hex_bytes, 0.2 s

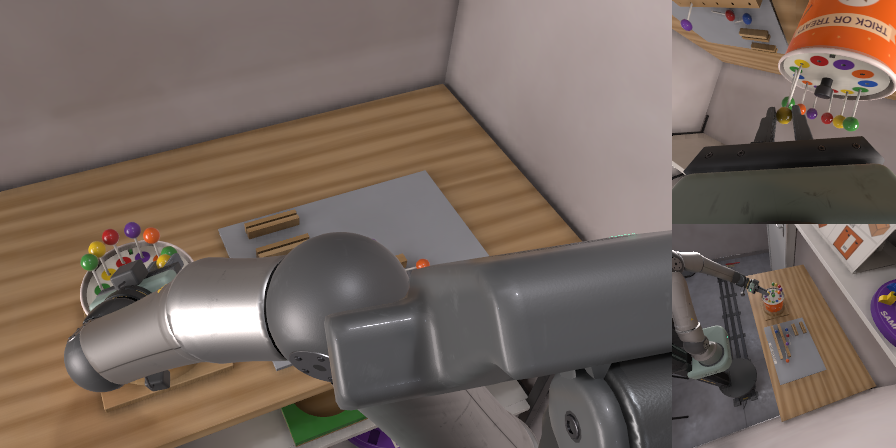R -212 721 573, 6 45 89, -91 39 -13, 22. Camera 944, 2 74 67, 100 -3 0

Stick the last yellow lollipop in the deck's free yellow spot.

824811814800800800FEF
